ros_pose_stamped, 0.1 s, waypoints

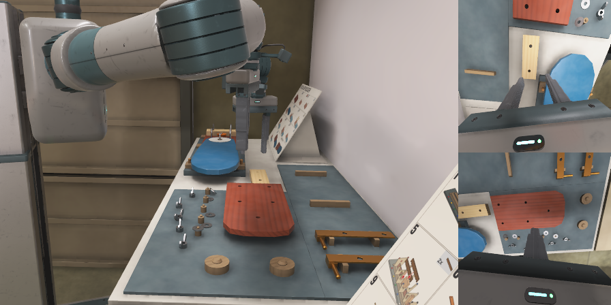R 410 -345 176, 0 1 -100, -55 -83 0, 0. L 561 -59 89, 0 1 -100, -99 11 0, 58. Base. Camera 110 -1104 360, 33 91 -24, 94 -33 2
right_pose: {position: {x: 0.4103, y: -0.3447, z: 0.1760}, orientation: {x: -0.957, y: 0.289, z: 0.001, w: 0.003}}
right_gripper: {position: 0.0000}
left_pose: {position: {x: 0.5609, y: -0.0586, z: 0.0890}, orientation: {x: -0.668, y: 0.744, z: 0.006, w: 0.003}}
left_gripper: {position: 0.0583}
base: {forward: 0.0000, left: 0.0000, turn_left: 0.000}

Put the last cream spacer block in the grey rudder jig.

right_pose: {position: {x: 0.4103, y: -0.3443, z: 0.1762}, orientation: {x: -0.957, y: 0.289, z: 0.001, w: 0.004}}
left_pose: {position: {x: 0.5476, y: -0.1402, z: 0.0616}, orientation: {x: -0.592, y: 0.806, z: 0.000, w: 0.001}}
